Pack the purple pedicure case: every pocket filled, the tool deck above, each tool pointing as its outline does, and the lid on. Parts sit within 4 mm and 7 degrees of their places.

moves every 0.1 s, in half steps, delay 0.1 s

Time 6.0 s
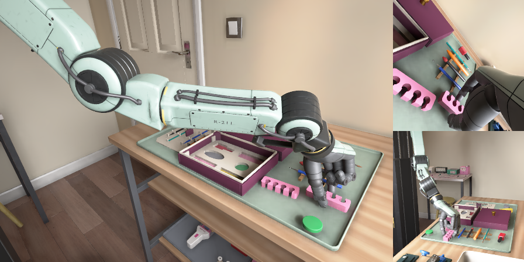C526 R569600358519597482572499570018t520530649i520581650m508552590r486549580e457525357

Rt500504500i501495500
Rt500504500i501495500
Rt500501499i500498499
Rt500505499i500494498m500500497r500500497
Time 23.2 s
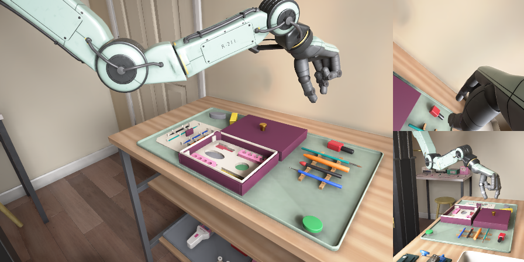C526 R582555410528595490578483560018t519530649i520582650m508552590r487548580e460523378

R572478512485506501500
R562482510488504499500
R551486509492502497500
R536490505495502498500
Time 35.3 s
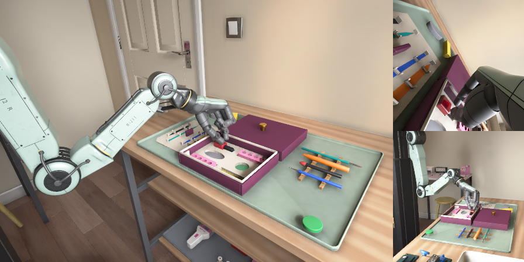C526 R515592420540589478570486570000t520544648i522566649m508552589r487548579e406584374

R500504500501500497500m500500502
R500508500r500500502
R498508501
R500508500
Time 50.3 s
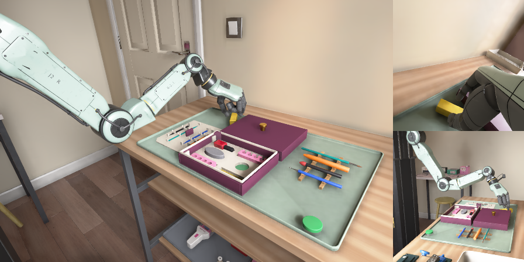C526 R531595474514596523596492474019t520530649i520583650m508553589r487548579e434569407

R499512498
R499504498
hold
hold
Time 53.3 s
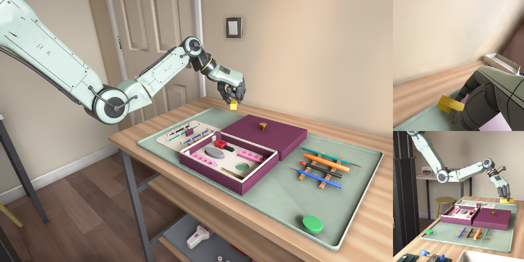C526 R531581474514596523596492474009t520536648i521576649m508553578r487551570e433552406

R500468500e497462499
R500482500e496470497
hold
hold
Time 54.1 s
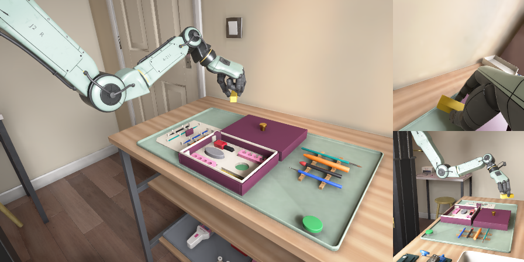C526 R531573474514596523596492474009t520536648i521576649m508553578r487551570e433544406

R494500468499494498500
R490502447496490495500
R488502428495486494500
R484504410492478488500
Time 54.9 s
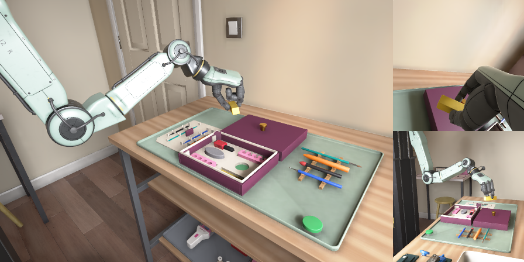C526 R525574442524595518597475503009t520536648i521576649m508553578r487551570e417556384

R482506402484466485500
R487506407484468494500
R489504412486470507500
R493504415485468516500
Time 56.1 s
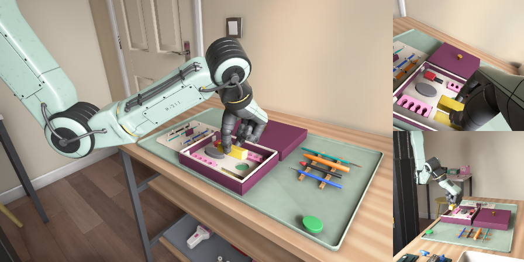C526 R518581386476597506574514565009t520536648i521576649m508553578r487551570e432553365

R500532491
R502524499
hold
hold
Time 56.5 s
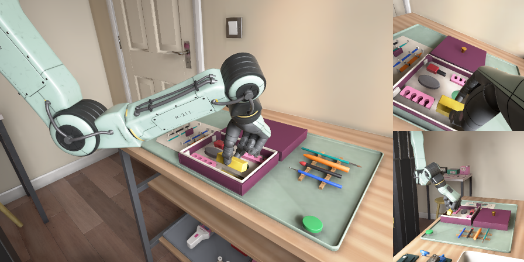C526 R518588383467594505570521568009t520536648i521576649m508553578r487551570e436551364

R500500500
hold
R500504500
R500512500498502501500
R499522498
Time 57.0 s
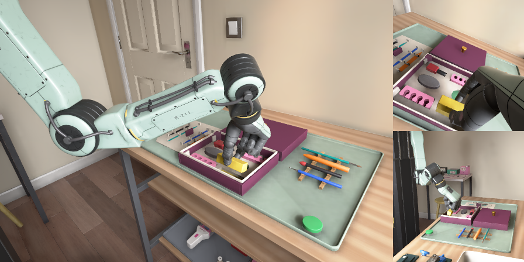C526 R518589383467594504570521568009t520536648i521576649m508553578r487551570e436551364

R500530500499502498500
R500528500
R500518500
R500508500t502505499
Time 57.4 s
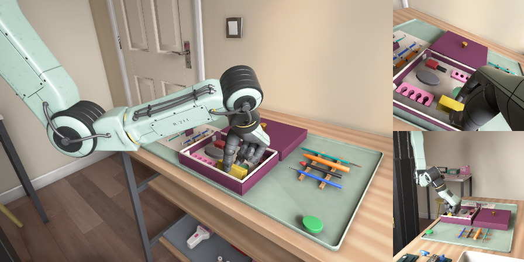C526 R518594383468595504571522567009t520536648i521576649m508553578r487551570e434552364

hold
hold
R500500500
hold
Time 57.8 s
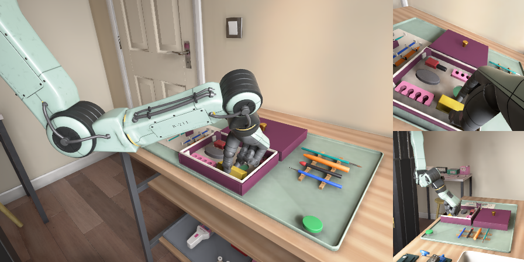C526 R518596383468595504571522567009t521536648i521575649m508553578r487551570e434552364

hold
R500500500500498500500
R500500500500496500500
hold
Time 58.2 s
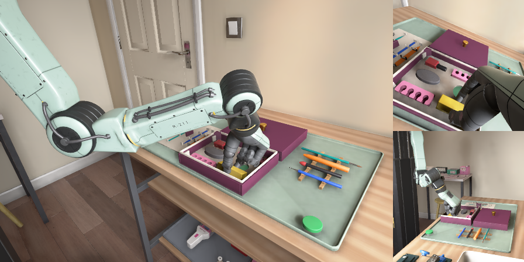C526 R518596383468595504571521567009t521536648i521575649m508553578r487551570e434552364

hold
hold
Rt500503500i500497500
Rt500501500i500499500
Rt500499500i500500499
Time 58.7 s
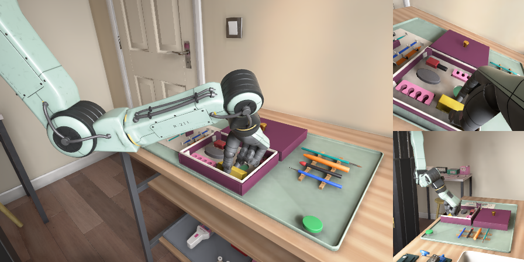C526 R518596383468595503570521568009t521536648i521576650m508553577r487551570e434552364

Ri500501500
Ri500501500
hold
hold
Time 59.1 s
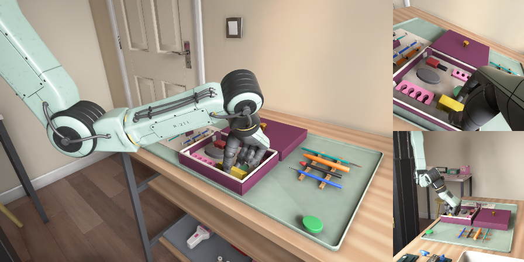C526 R518596383468595503570521568011t521535648i521577650m508553577r487551570e434552364

R500488500t499501500m500499512r500498510
R500478500t499504501i500497501
R500476500502498499500
R498480501505498496500t499500500i499500500
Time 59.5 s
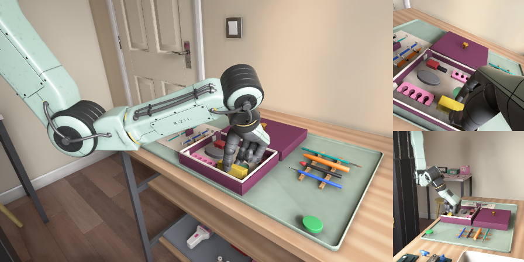C526 R518593383468595503570521568009t520536649i521577651m508552588r487548579e435552364

R498488501506500493500t500503498i500496498m500500499r500500499
R498496501506500495500t500506498i501494498m500500496r500500496
hold
Rt501506499m500500496r500500496
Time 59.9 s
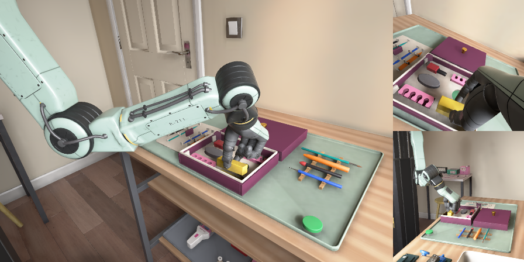C526 R518591383472596507570516569008t520537648i521576650m508553587r487549577e433552364

Rm500500496r500500497
Ri501494499m500500496r500500497
R500500500m500500496r500501497
R500504500499502498500
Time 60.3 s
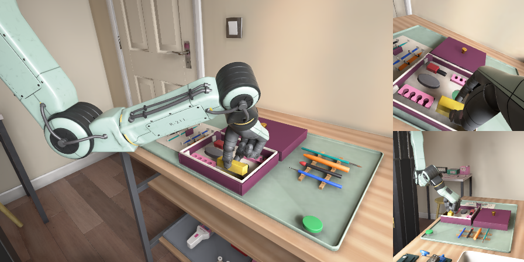C526 R518591384472596507570516569008t520537649i521576650m508553582r487549573e433552363

R499506498m500501497r500501498
R499508498
R500508500r500501498
R501506502
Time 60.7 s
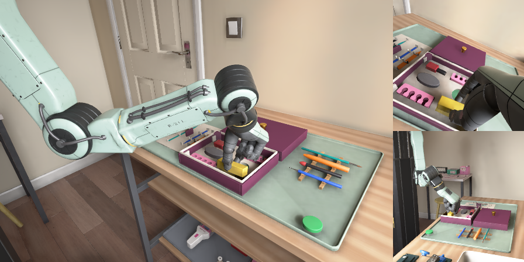C526 R518592383472596507571515569009t520537649i521576650m508554578r487550570e432553364

R501504502
R502504504
R502504504
R503502501
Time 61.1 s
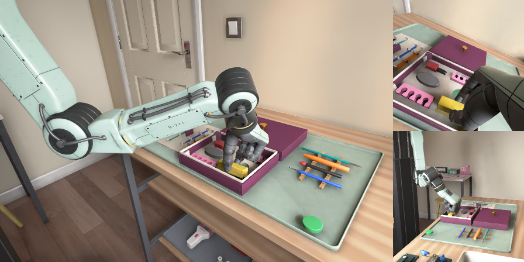C526 R518593384472596507571515569009t520537649i521576650m508554578r487551569e432553364

hold
R500494500
R500486500
R500482500
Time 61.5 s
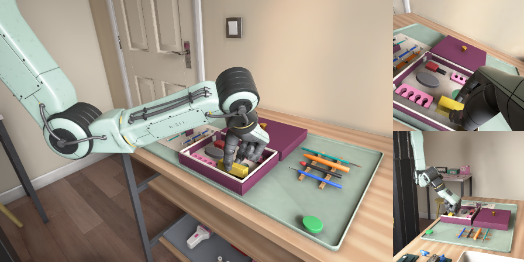C526 R518593384472596507571515569009t520537649i521576650m508554578r487551569e432553364

R500482500
hold
hold
hold
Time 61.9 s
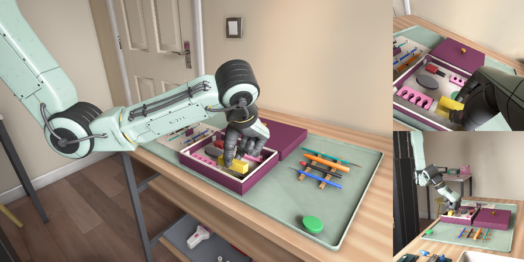C526 R518590384472596507571515569009t520537649i521576650m508554578r487551569e433552364

R499502498501502502500
R499504498500504504500
R498510496497506508500
R498516496498506510500
R499520498500504509500
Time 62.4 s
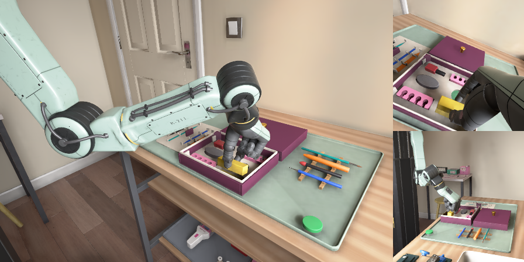C526 R518591383469595507572518566009t520537649i521576650m508554578r487551569e434552364

R499522498
R499516498
R500508500
hold
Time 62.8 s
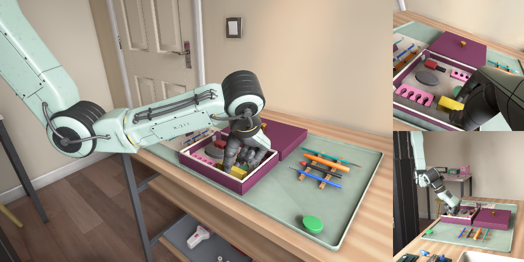C526 R518595383465594508573521565009t520537649i521576650m508554578r487551569e434552364

hold
R500500500
hold
Rt501504499i500496499
Rt500501500i500499500
Rt500499500i500501500
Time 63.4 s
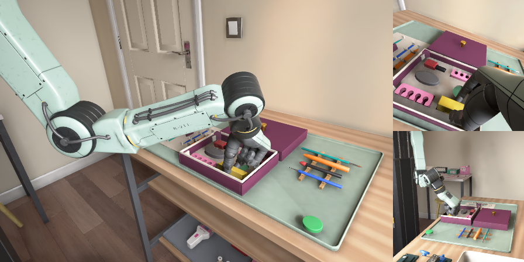C526 R518596383466594508573521565009t520537649i521576650m508554578r487551569e434552364

hold
Rt500499500i500501500
Rt500499500i500501500
Rt500497500i500503500
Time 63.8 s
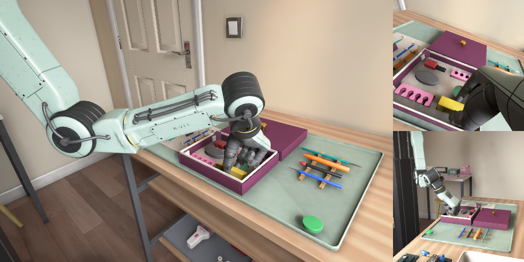C526 R518596383466594508573521565011t520535649i521578650m508554578r487551569e434552364

hold
Rm500499504r500499504
Ri499500500m500500507r500499506
Rm500500504r500499507
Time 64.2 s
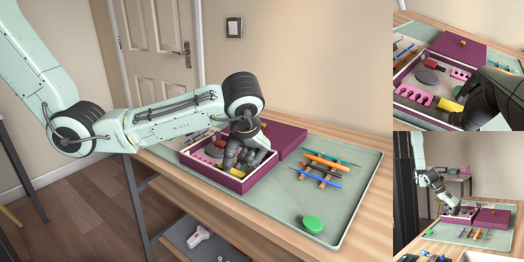C526 R518596383466594508573521565015t520533649i521580650m508553579r487550570e434552364

Rm500500503r500499505
Rm500500503r500499504
hold
Rm500500503r500500502
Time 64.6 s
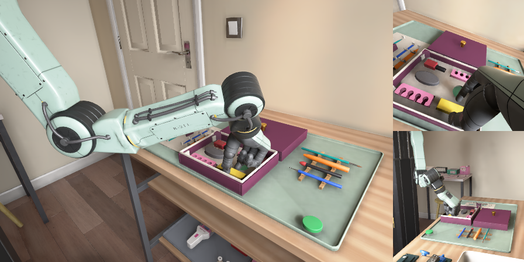C526 R518596383466594508573521565015t520533649i520580651m508553584r487549577e434552364

R500498500
R500486500m499500502
R500470500499500498500m499500502
R500452496498500492500
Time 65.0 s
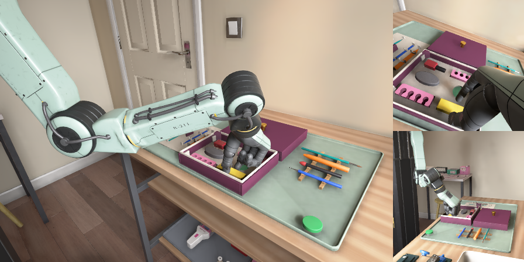C526 R518594383466594508573521565015t520533649i520580650m508553588r487549580e435552364

R502442490497500484500m500500501
R512448474494498469500
R524460458491498458500
R532474445491498453500
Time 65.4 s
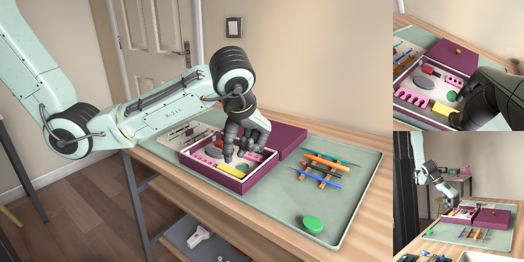C526 R519584381475597506575515565015t520533649i520580650m508553589r487549580e432553363

R539486437490498451500
R548494424489496459500
R557498415487496468500
R564502412485498483500
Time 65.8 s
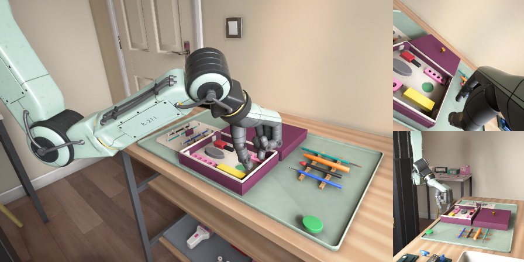C526 R530579366514599498574491567015t520533649i520580650m508553589r487549580e425555361

R568502415482498495500
R563506423479498499500
R553512435479498497500
R537520452482500495500
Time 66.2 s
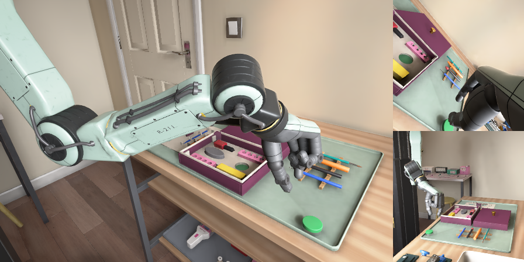C526 R545580347522597486572494569015t520532649i520580650m508553589r487549580e436550355

R524526466487502495500
R512528483492500497500
R505522496
R500512500497500499500
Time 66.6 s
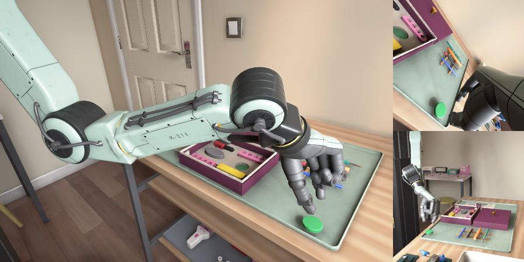C526 R551584338524594477572499570015t520532649i520580650m508553589r487549580e439548353

hold
hold
hold
Rt500499500i500501500
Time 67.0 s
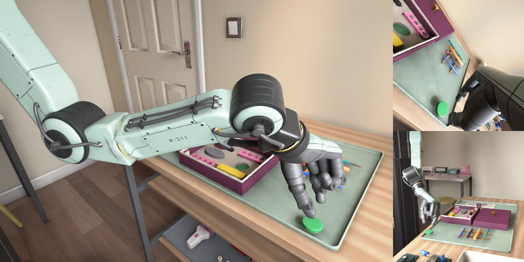C526 R551587338524594476572500570015t520532649i520580650m508553589r487549580e439549353

Rt500495500i500504499
Rt500492500i499507499
R500500500t500491500i499509500
hold
hold
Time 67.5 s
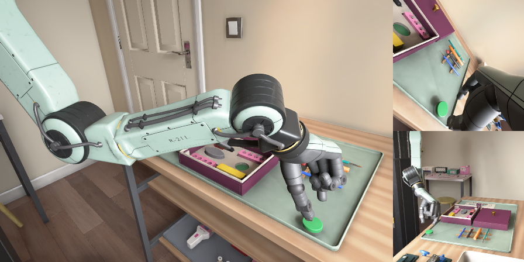C526 R551587338524594476572500570027t519524649i520588650m508553590r487549580e439549353

hold
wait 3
R501510502
R501522502
R501536502
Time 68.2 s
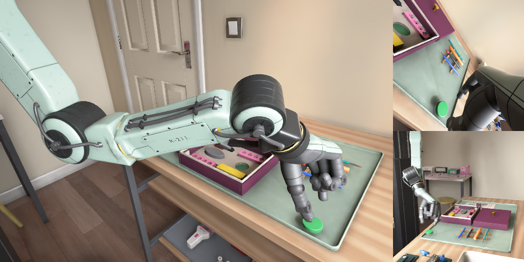C526 R551587338524594476572500570030t519522649i520590650m508553590r487549580e439549353

R500542500
R500540500
R500532500
R498522501
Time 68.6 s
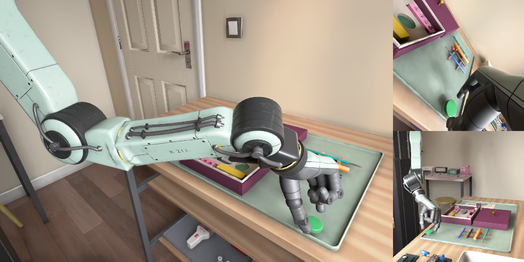C526 R552595338524594476572500570030t519522649i520590650m508553590r487549580e438549353

R498512501
hold
R500500500
hold
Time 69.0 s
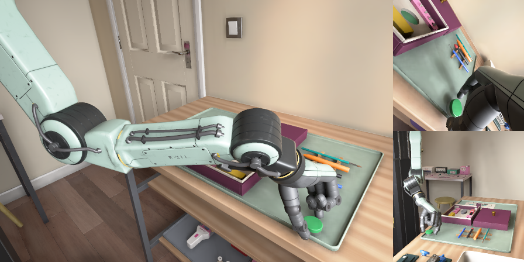C526 R551599338524594476572499570030t519522649i520590650m508553590r487549580e437549354

hold
Rt500505500i500496500
Rt500506500i500494500
Rt500506500i500494500
Rt500505500i500494500
Rt500504500i501494500
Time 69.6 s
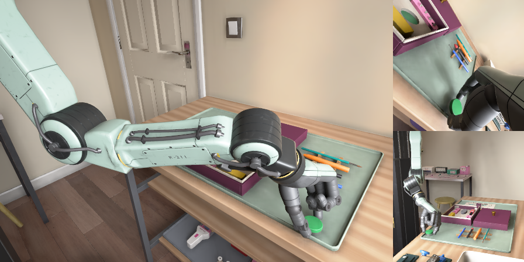C526 R551599338524594476572500570022t519528649i520585650m508553589r487549580e437549354

Rt500504500i501494500
Rt500503499i500496499
Rt501507498i501493498m500500497r500500497
Rt501509498i501493498m500500496r500500496
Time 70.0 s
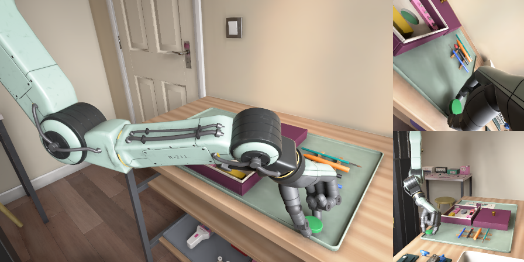C526 R551599338524594476572500570020t519528649i520582651m508553589r487549580e437549354

Rt501510498i501492498
Rm500500496r500500497
Rt501509499m500500496r500500497
Rt501506499i500495499m500500496r500500497
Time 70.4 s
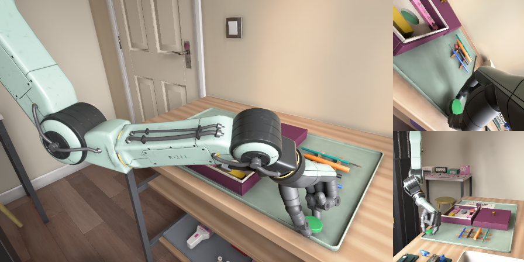C526 R551599338524594476572500570019t519529648i521581650m508553585r487549575e437549354

R500492500t501504499i500497499m500500496r500501497
R500476500m500500498
R498456501502500499500t501505499m500500501r500501500
R497438504504496498500
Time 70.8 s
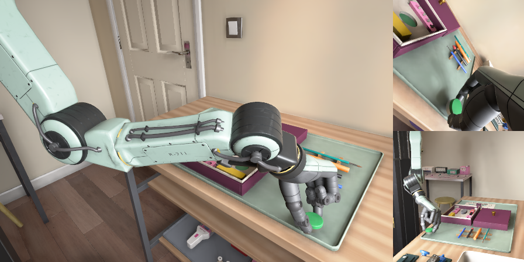C526 R551595338525594476572499570019t520529648i520582650m508553580r487550571e438549354

R487430519508488498500
R474432548514476496500
R460448574515466495500t500506499i500494499
R453468591513458494500i501493499m500500499r500500499
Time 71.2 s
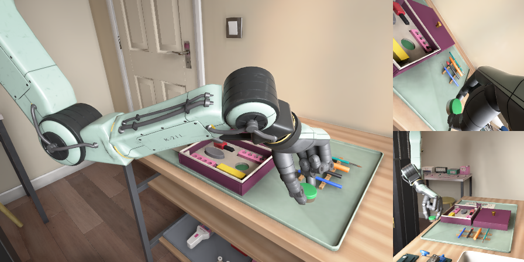C526 R547581346530594486562492578019t520529648i520582650m508553581r487550572e437550353

R450482599507454497500t500507499m500500498
R451494601500454500500t501508499i501492499m500501497r500501498
R451502603493456503500m500501497r500501497
R450508605489458505500m500501497
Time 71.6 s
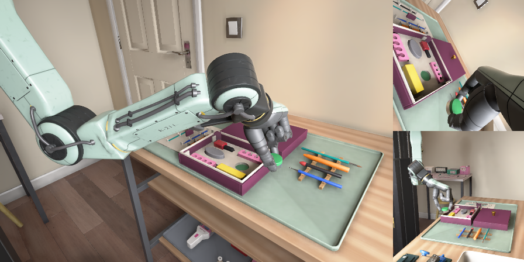C526 R538577365535594498536488593019t520529648i520582650m508553579r487550571e433552357

R453514602488462503500i501492498r500501498
R459524590491468500500
R467534566496476500500t501507499i501493499
R479542539497484499500i501493499
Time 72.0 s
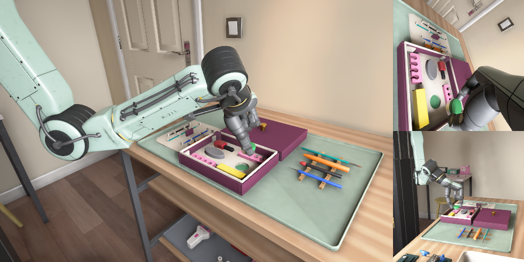C526 R527581389534594500507498600019t520529649i520581650m508554577r487552568e430554364

R491542518499492498500t500509498i501492498
R496534506500496500500t500506499i501494499
R498520501t500504499i500496499m500499502r500499502
Rm500499504r500498503
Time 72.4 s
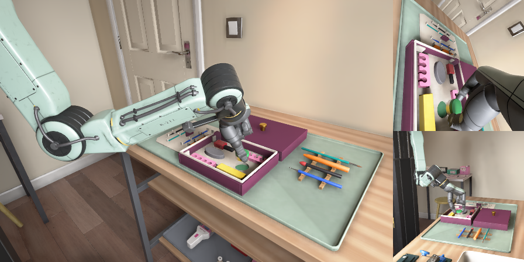C526 R525589392534594500501499600019t520529649i520582650m508554577r487552568e427555366

Rm500499504r500498504
Rm500500503
hold
R500506500
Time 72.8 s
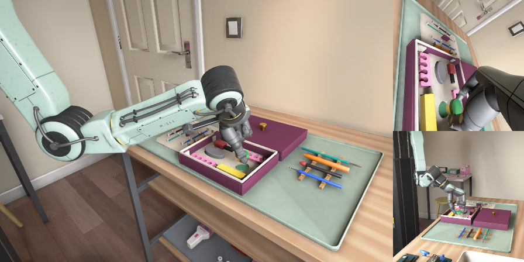C526 R525590392534594501501499600019t520529649i520582650m508553581r487550572e426555366

R500516500501500502500
R500524500
R502528499
R500524500
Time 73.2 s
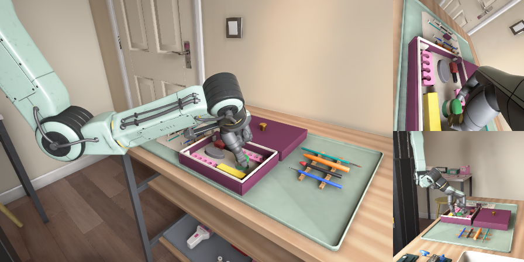C526 R525594392533594501501499600019t520529648i520582650m508553581r487550572e426555366

R500514500
hold
hold
R498500501
hold
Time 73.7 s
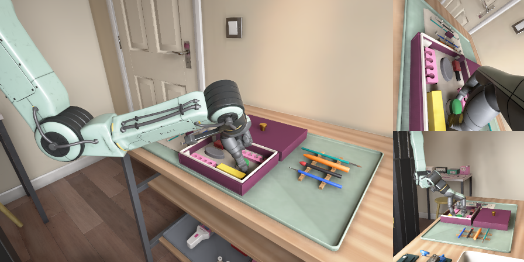C526 R525596392533594501501499600019t520529648i520582650m508553581r487550572e426555366

R500500500
Rt500502500i500498500
Rt499500500i500499500
Rt500499500i500501500
hold
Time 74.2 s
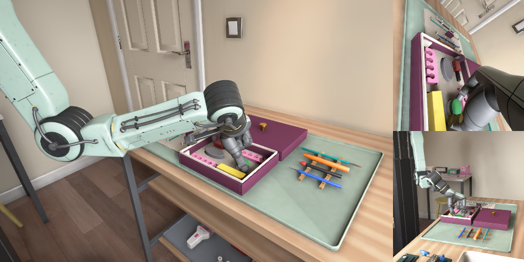C526 R525597392533594501501499600020t519528649i520583650m508553581r487550572e426555366

Rt501499500i500501500
Rt500499500i499501500
Rt500497500i499504500m500500503r500499503
Rt500498500r500499505
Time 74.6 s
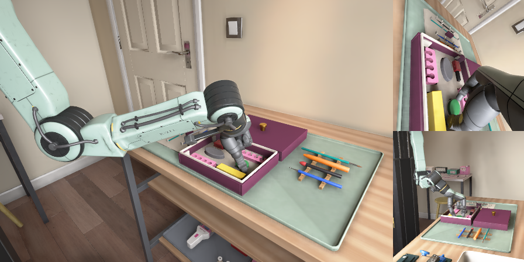C526 R525597392533594501501499600022t520527649i520584650m508553582r487549572e426555366

Rm500501504r500499505
Rm500500503r500500504
Rm500500503
hold
Rm500500502r500500501
